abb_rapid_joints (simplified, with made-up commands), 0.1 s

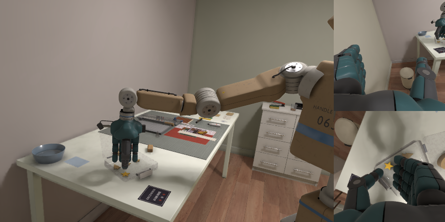R joints 57 37 37 29 -96 92, 670 -484 74, 2 2 -100, -25 -97 -2, 28, tips 0 -31 181, 43 23 183, 14 23 183, -14 23 183, -43 23 183. L joints 9 47 108 98 -32 30, 624 268 260, 77 -63 -10, -63 -73 -24, 156, tips 0 97 180, 43 -93 183, 14 -93 183, -14 -93 183, -43 -93 183. Torso joints 413. Camera 898 347 510, -43 -87 -24, -90 42 7
T_ROB_R: MoveAbsJ [57.1,36.8,37.1,29.3,-95.8,91.6], v10, fine, tool0;
T_ROB_R: g_MoveTo 28.5;
T_ROB_R: Set_thumb [0.0,-31.4,180.5];
T_ROB_R: Set_index [42.7,22.8,183.4];
T_ROB_R: Set_middle [14.2,22.8,183.4];
T_ROB_R: Set_ring [-14.2,22.8,183.4];
T_ROB_R: Set_little [-42.7,22.8,183.4];
T_ROB_L: MoveAbsJ [8.7,47.2,107.5,97.7,-32.3,30.2], v10, fine, tool0;
T_ROB_L: g_MoveTo 156.4;
T_ROB_L: Set_thumb [0.0,96.6,180.2];
T_ROB_L: Set_index [42.7,-93.4,183.4];
T_ROB_L: Set_middle [14.2,-93.4,183.4];
T_ROB_L: Set_ring [-14.2,-93.4,183.4];
T_ROB_L: Set_little [-42.7,-93.4,183.4];
Set_torso [413.4];

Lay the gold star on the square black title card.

T_ROB_R: MoveAbsJ [57.5,36.6,34.6,29.5,-94.0,91.7], v100, fine, tool0;
T_ROB_R: g_MoveTo 20.5;
T_ROB_R: Set_thumb [0.0,-27.4,180.5];
T_ROB_R: Set_index [42.7,22.8,184.4];
T_ROB_R: Set_middle [14.2,22.8,184.4];
T_ROB_R: Set_ring [-14.2,22.8,184.4];
T_ROB_R: Set_little [-42.7,22.8,184.4];
T_ROB_L: MoveAbsJ [8.6,47.2,107.5,97.8,-32.3,30.1], v10, fine, tool0;
